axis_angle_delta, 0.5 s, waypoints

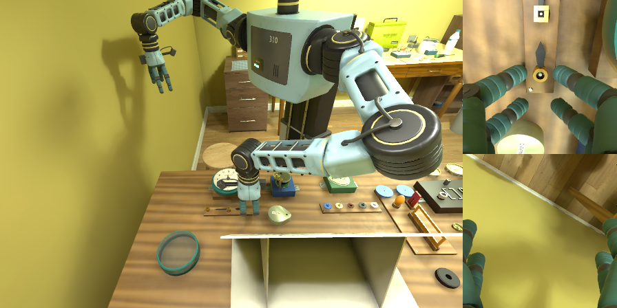R 404 -348 1117, 0 0 -100, 0 100 0, 112, tips 19 -66 131, 19 66 131, -19 66 131, -19 -66 131. L 339 222 875, 0 0 -100, -51 -86 0, 23, tips 19 19 131, 19 -19 131, -19 -19 131, -19 19 131. Base. Camera 560 572 1444, -34 -69 -64, -87 49 -6

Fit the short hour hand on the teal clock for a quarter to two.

right position: 0.0 0.0 0.0; rotation: -0.16 -0.99 0.03 0.1
left position: 0.0 0.0 0.0; rotation: -0.20 -0.90 0.38 0.1; gripper: 0.9; thumb: 0.0 -0.7 0.0; index: 0.0 0.8 0.0; middle: 0.0 0.8 0.0; ring: 0.0 -0.8 0.0
base: 0.0 0.0 0.0
